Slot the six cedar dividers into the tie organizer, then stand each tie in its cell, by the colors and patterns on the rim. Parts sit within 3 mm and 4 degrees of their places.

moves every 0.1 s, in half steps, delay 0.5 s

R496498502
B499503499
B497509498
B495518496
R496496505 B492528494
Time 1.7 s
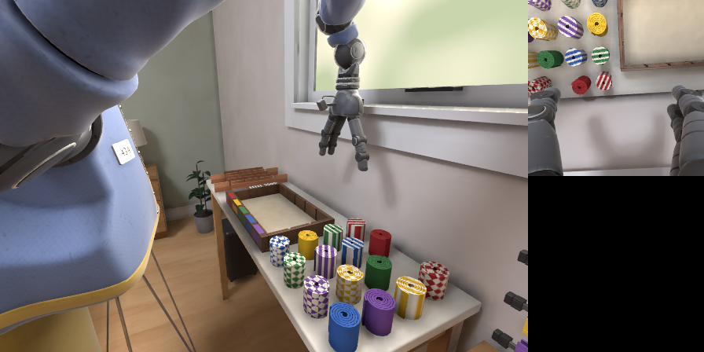C519 R552543423500600501474500596152t500408677i515590678m485590678e536431317

B489536492
B487543491
B485550489
B483556487
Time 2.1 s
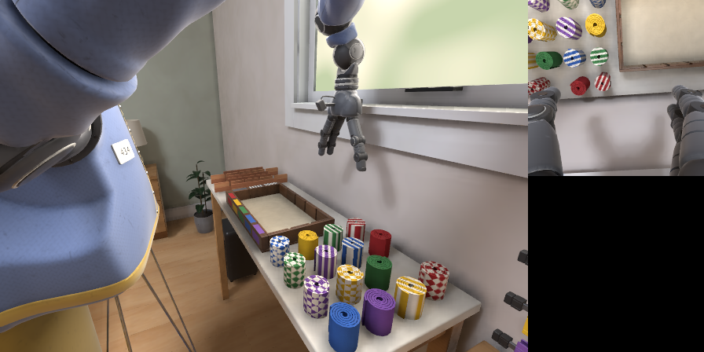C519 R549543426500600501475499597152t500408677i515590678m485590678e534431320

B482560487
B481563487
B481564486
B481565485
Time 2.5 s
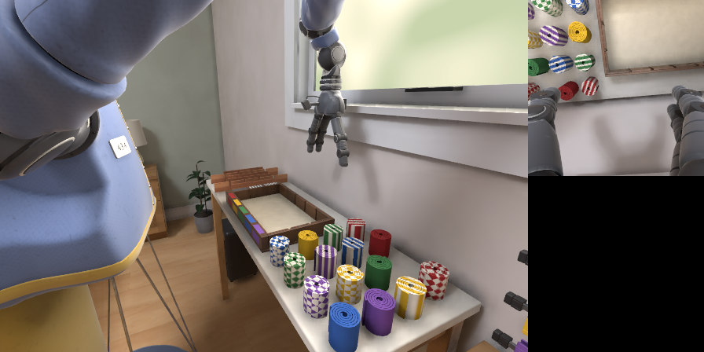C519 R540543439500600501478499597152t500408677i515590678m485590678e522431332

B482563486
B482561487
B483557488
B485550489
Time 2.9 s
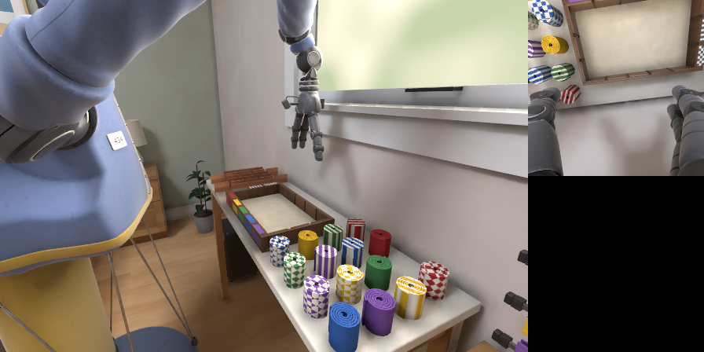C519 R528543455500600501481499598152t500408677i515590678m485590678e505431351

B487544490
B489537492
B491529494
B494520496
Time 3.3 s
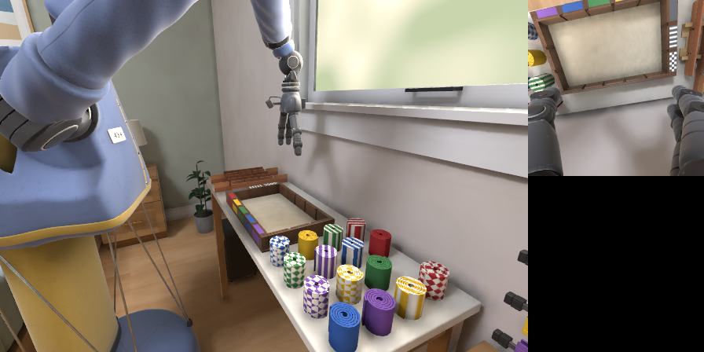C519 R517543473500600500485500599152t500408677i515590678m485590678e489431370

B497510498
hold
hold
hold
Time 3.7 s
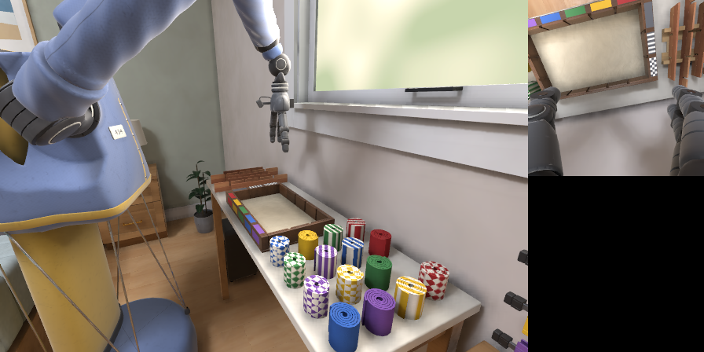C519 R510543485500600500488500599152t500408677i515590678m485590678e480431381

hold
hold
R493502508t500508500i500492500m500492500
R490508512t500512500i500488500m500488500
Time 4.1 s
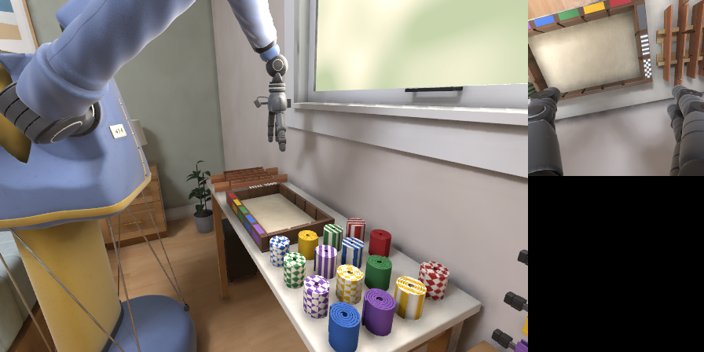C519 R510543486500600501488499599152t500408677i515590678m485590678e478431383

R485514519500498500500t500511500i500489500m500489500
R480518526502496499500t500509499i500490499m500490499
R473524534502496499500t500507499i500489499m500489499
R468528539503496501500t500506500i500489500m500489500
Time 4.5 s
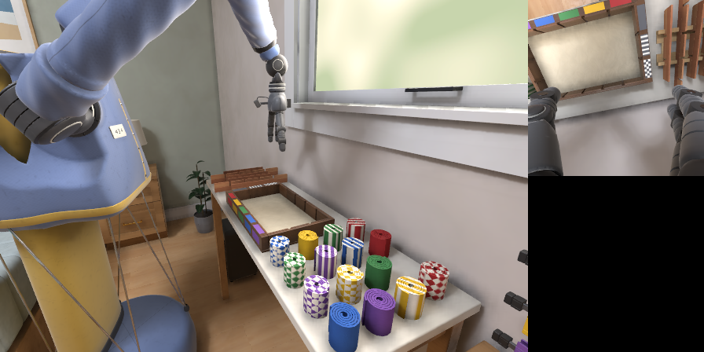C519 R509543486500600500488500599152t500410677i515588679m485588679e479431384

R465532542503494501500t500506500i500488500m500488500
R466534544503494501500t500507500i500488500m500488500e516520535
R465534545501494502500t500508500i500488500m500488500
R465532545502494499500t500508500i500488500m500488500
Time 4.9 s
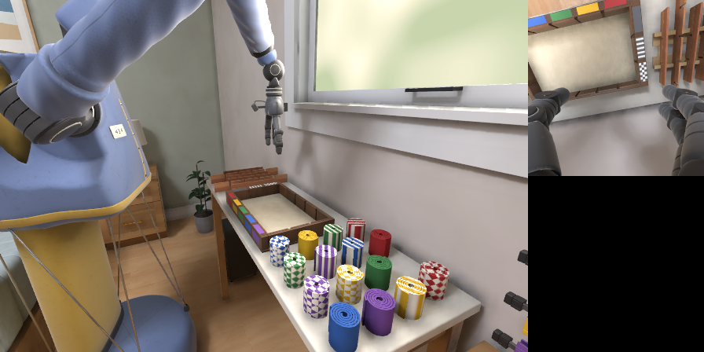C519 R505548492500600501486499599125t500424677i515572678m485572678e481434388

R465534545502496499500t500509500i500488500m500488500
R464534543503496501500t500509500i500488500m500488500
R465534545503494501500t500510500i500488500m500488500
R466534544503494501500t500510500i500488500m500488500e511522539
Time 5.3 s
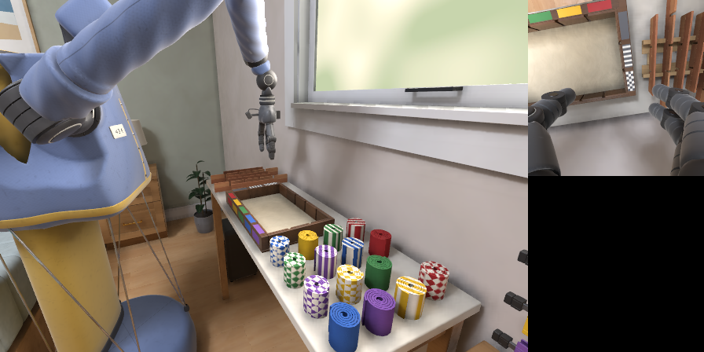C519 R498556501499600502482498598103t500432677i515558678m485558678e484437396

R466532544503494501500t500510500i500488500m500488500
R464532543t500512500i500488500m500488500
R465534545502496499500t500512500i500488500m500488500
R466534544503494501500t500512500i500488500m500488500
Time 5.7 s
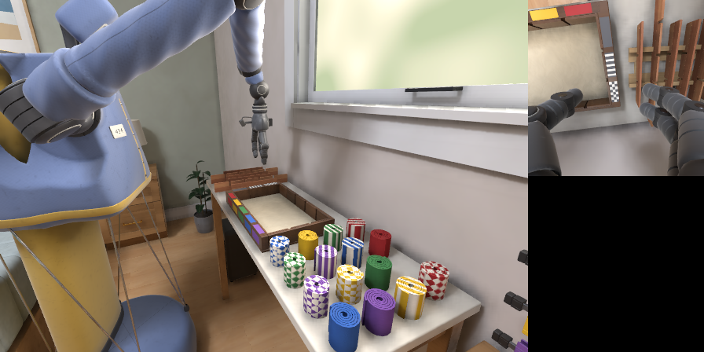C519 R491564511499600504478496597078t500443677i515543678m485543678e487443405

R467532541503494501500t500512500i500488500m500488500
R468532539503494501500t500512500i500495500m500495500e506522538
R473528534t500512500i500495500m500495500
R478522527502498499500t500512500
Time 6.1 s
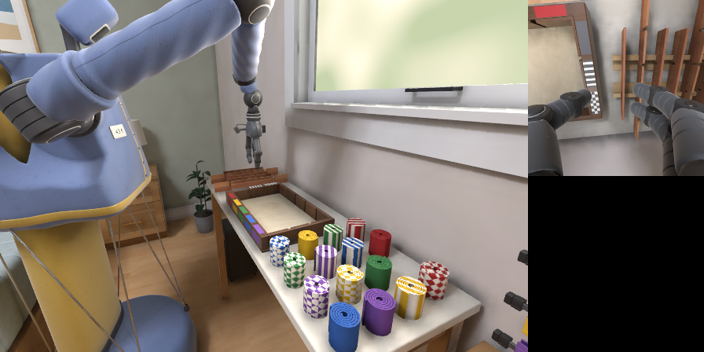C519 R483572520499600505474495597049t500457677i515529678m485529678e489447415

R485518519502498499500t500502499i500496499m500496499
R490514512t500509496i500491497m500491497
R494506505t500502500i500499500m500499500
Rt500509498i500495499m500495499
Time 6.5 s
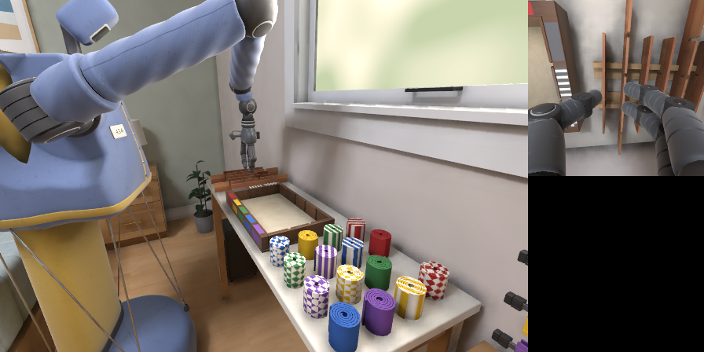C519 R477580530498600506470494595023t500474677i515519678m485519678e490452424

Rt500513496i500492497m500492497
Rt500498501i500502501m500502501
Rt500495503i500506502m500506502
hold
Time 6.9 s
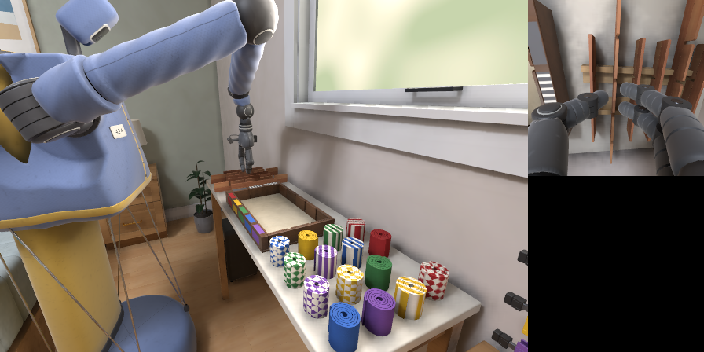C519 R475582532498600507470493595010t500481675i515513677m485513677e491455427

Ri500504501m500504501
R497498504
hold
hold
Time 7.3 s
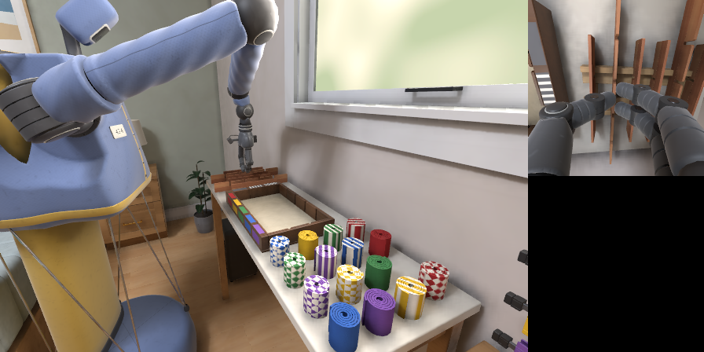C519 R475582532498600507470493595007t500483675i515513677m485513677e491455427

hold
R503508501500498500500
R509520500
R515532503
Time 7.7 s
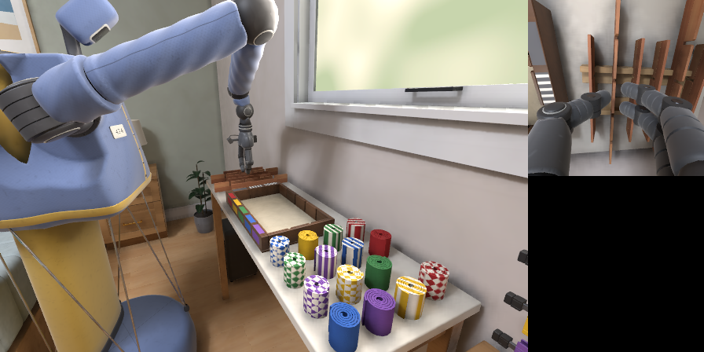C519 R475582532498600507470493595013t500481677i515517678m485517678e491455427

R517536507502500499500
R515538508
R514536506e507524510
R507528505
R500514504
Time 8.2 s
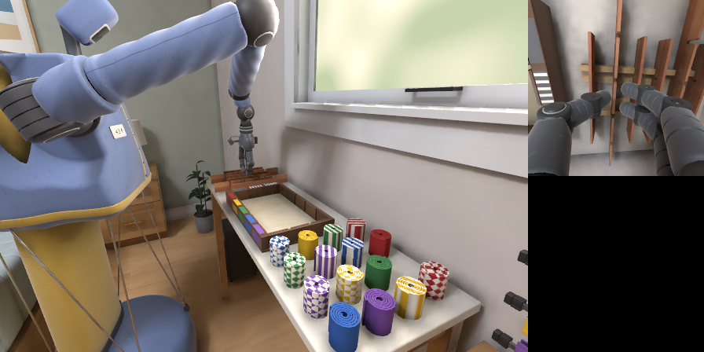C519 R477587532498600507469493595013t500481677i515517678m485517678e492458427

R498506501
hold
hold
hold
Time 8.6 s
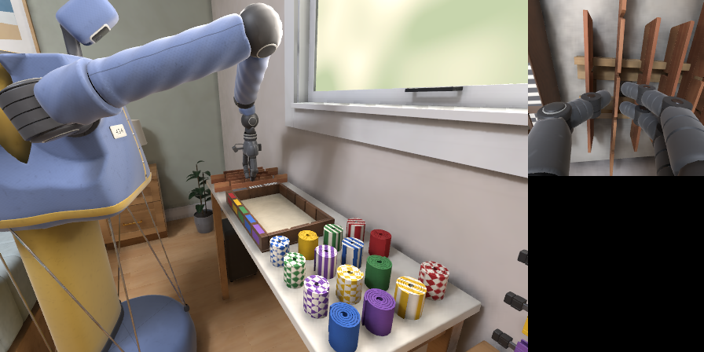C519 R480594533498600507469492595013t500481677i515517678m485517678e494463429

hold
Rt500502500i500498500m500498500
Rt500505500i500495500m500495500
Rt500505500i500495500m500495500
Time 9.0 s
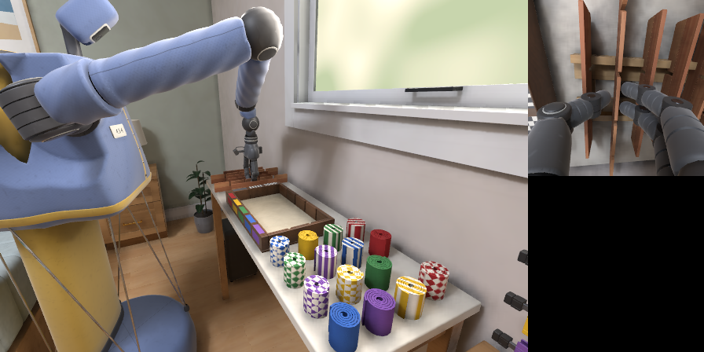C519 R481596533498600507469492595013t500481677i515517678m485517678e494464429

Rt500505500i500495500m500495500
Rt500505500i500495500m500495500
Rt500501499i500499499m500499499
Rt500510495i500492496m500492496
Rt500519490i500485493m500485493
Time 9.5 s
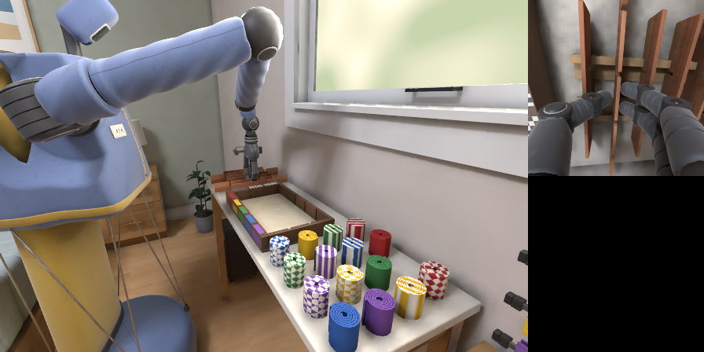C519 R481596533498600507469492595005t500485677i515513678m485513678e494464429

Rt500524487i500481491m500482491
R498484501t500523488
R498466501m500482492
R498442496500498500500
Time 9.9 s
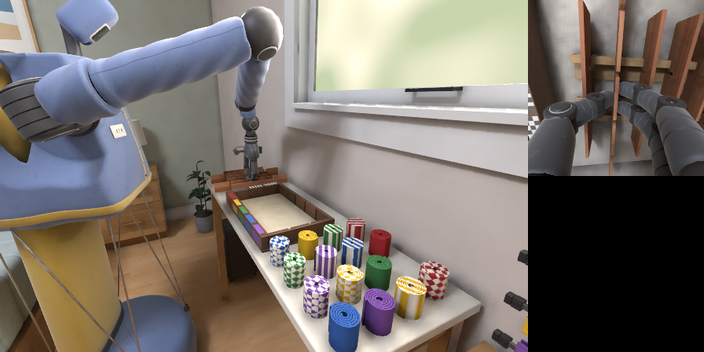C519 R481596533498600507469492595002t500487677i515511678m485511678e494464429

R501422493498494501500e485450479
R511430477498482501500e485448470
R519454459498470501500e491462455
R523476448500464500500e496476448
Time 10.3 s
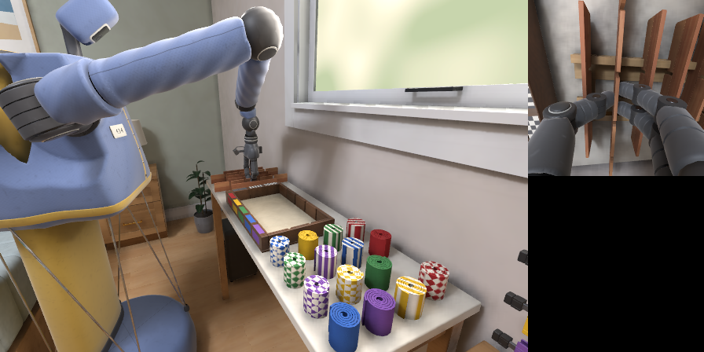C519 R481594533498600507469492595000t500489676i515510677m485510677e493462428

R524492445501464502500e497484450
R525496447498464501500e498486456
R525498447498464501500e498490461
R523498448498462501500e496488462
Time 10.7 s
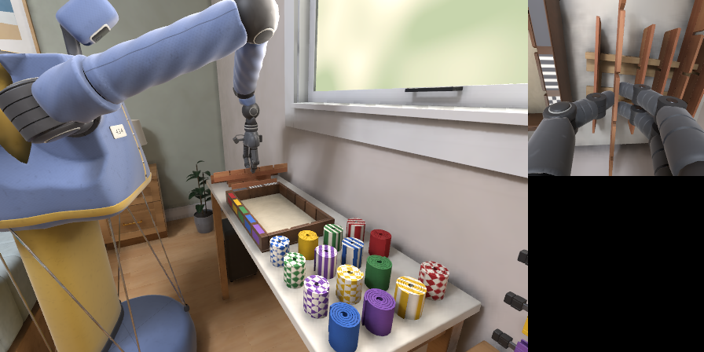C519 R482579529497600507460493591000t500489676i515510677m485510677e490451421

R524496445498462501500e493488461
R523496448498464501500e493488465
R523498448498464501500e493486465
R525498447500462500500e492486466
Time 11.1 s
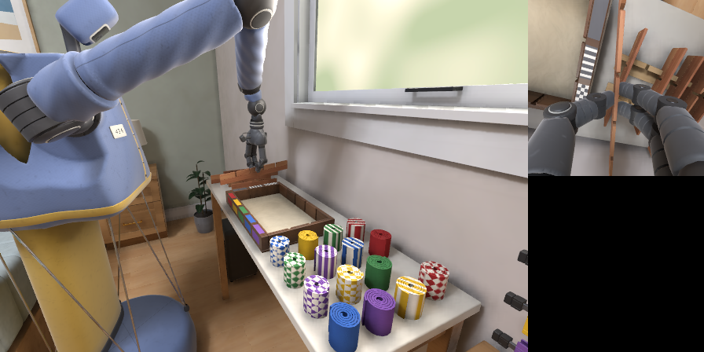C519 R488578517495600506436492576000t500489676i515510677m485510677e490447411

R524498445500462500500e492486466
R522498446498464501500
R525498447497464499500
R525498447499464498500
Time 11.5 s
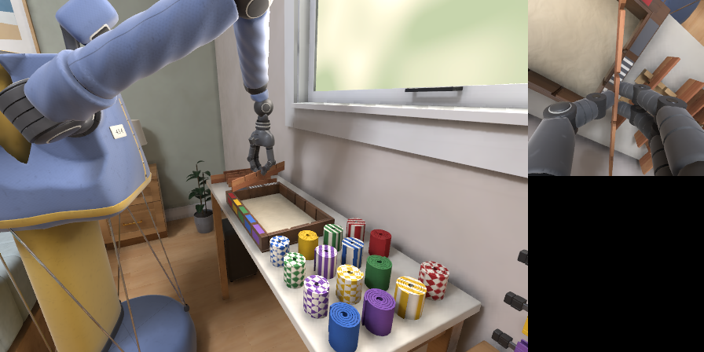C519 R494578503493600503415492552000t500489676i515510677m485510677e488444402

R523496448500464500500
R525498447498462501500e488484477
R525498447498462501500e486482482
R523496448498464501500e490490476
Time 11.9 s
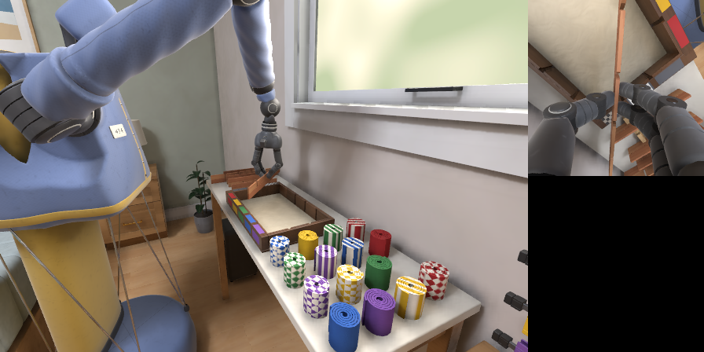C519 R499578492492600501405492529000t500489676i515510677m485510677e486440395

R523498448500464500500e501514459
R523500448499464498500e505520457
R521502449497466499500e504520464
R515504463498472501500e506524472
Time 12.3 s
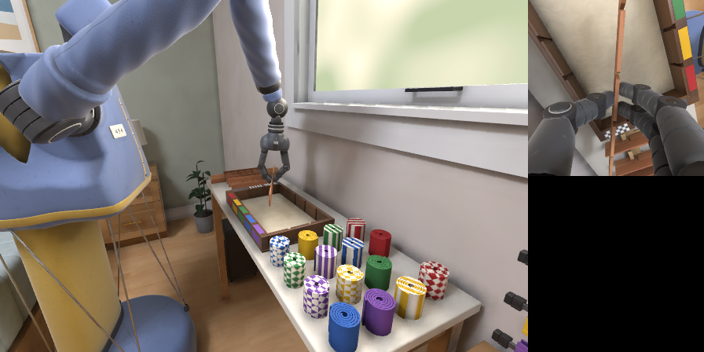C519 R505578479492600499400492501000t500489676i515510677m485510677e483437389

R509508478498482501500e509528478
R504506487499490498500
hold
hold
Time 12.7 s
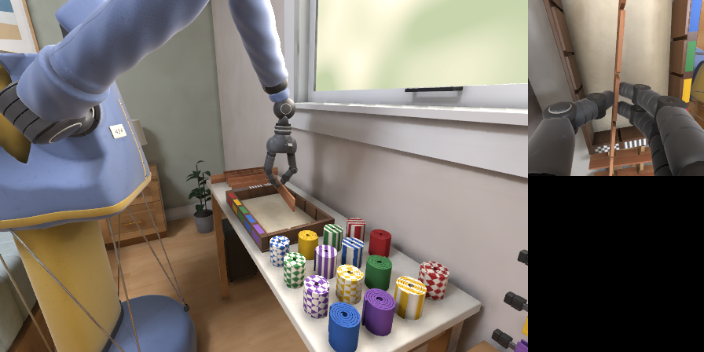C519 R511578467492600496404492473000t500489676i515510677m485510677e482439380

hold
hold
R496510502501500497500
R496522502502500495500
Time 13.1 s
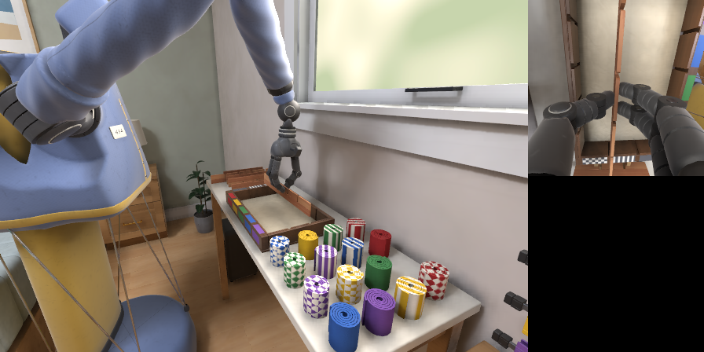C519 R513580462493600495408492461000t500489676i515510677m485510677e483442376

R497522504500500496500
R497514504498500496500
R498506505
R497502504500500500500
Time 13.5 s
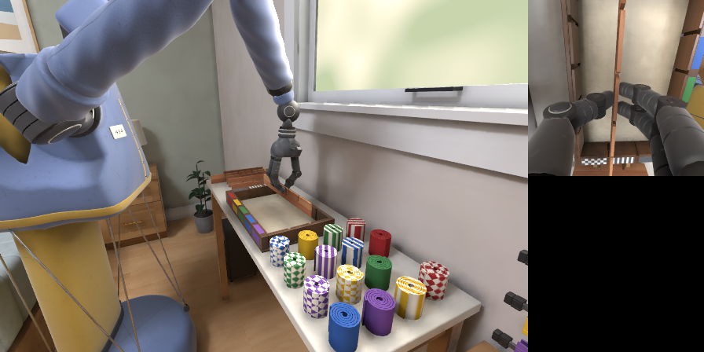C519 R513581462494600495408492461000t500489676i515510677m485510677e483443376

R498506501504500503500
R497510499506500504500
R499512498508500503500
R499514498
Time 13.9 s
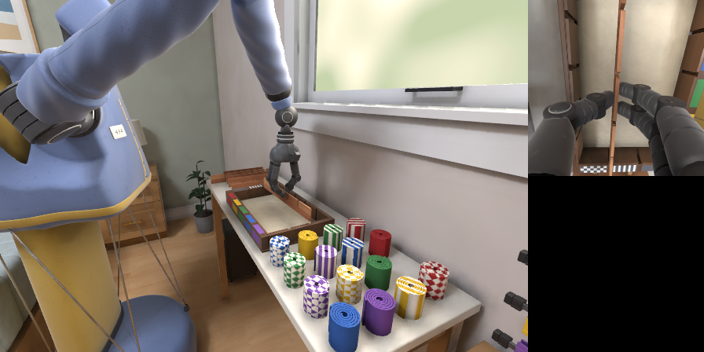C519 R513585463496600495408495461000t500489676i515510677m485510677e485445377

R498518501
R499520503
R499522503497500499500
R498524501
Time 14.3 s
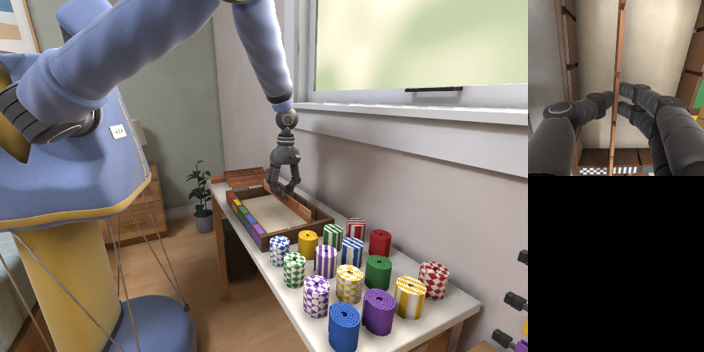C519 R513587462494600498408494461000t500489676i515510677m485510677e485448373

R496518502499500498500
R496508502499500498500
Re503500510
hold
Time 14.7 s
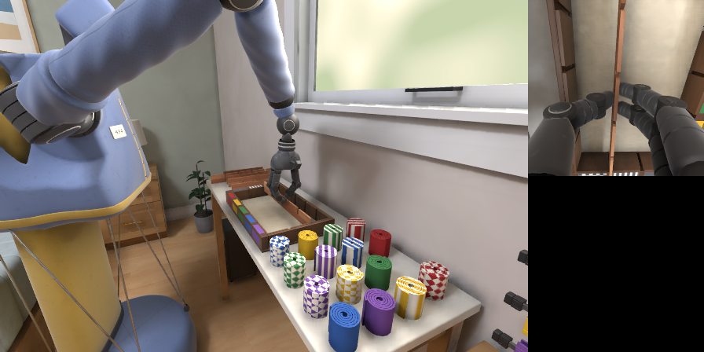C519 R513592462494600499408494461000t500489676i515510677m485510677e487451374

hold
hold
Rt500517492i500486494m500486494
Rt500506497i500495498m500495498
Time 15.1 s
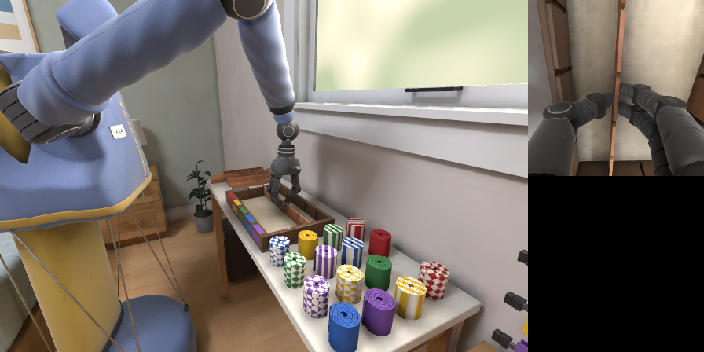C519 R513595462495600498408494461000t500489676i515510677m485510677e488452376

Rt500499500i500501500m500501500
Rt500498500i500502500m500502500
R498500501t500497500i500503500m500503500
Rt500497500i500503500m500503500
Ri500503500m500503500
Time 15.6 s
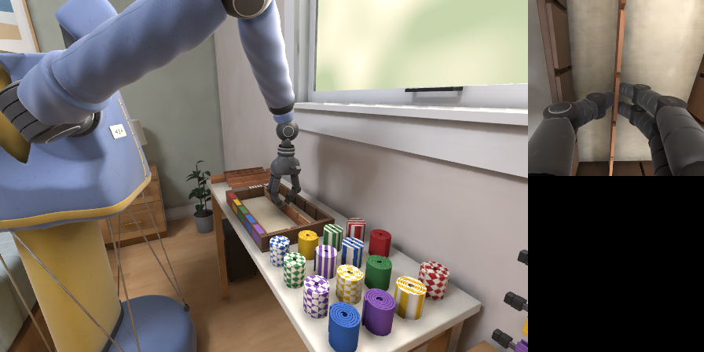C519 R513595462495600498408494461000t500488676i515510677m485510677e488452376

Rt500498500i500503500m500503500
R499494503
R499478503t500498500m500502500
R496460505
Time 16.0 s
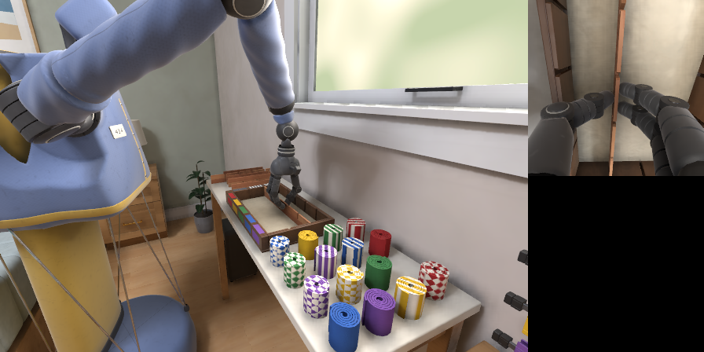C519 R513596462495600498408494461006t500485676i515513678m485513678e488452376

R489442514500506500500i500501500
R483432529500514500500
R475450551498524501500e498482528
R467476571498532501500e510498546
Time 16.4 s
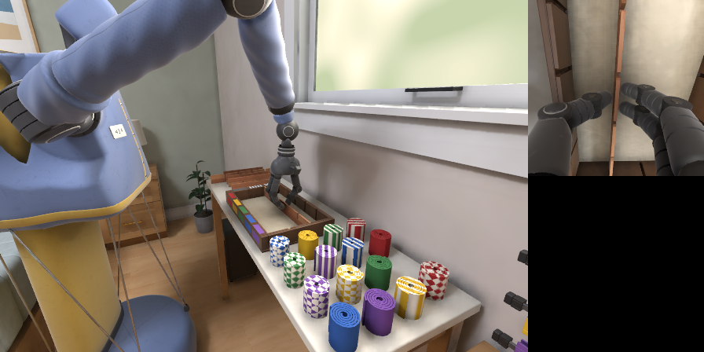C519 R513594462495600498408494461011t500483676i515516678m485516678e487452375

R462494580500536500500e517512550
R461498578500538500500e517516550
R461496578500536500500
R461496578501536502500
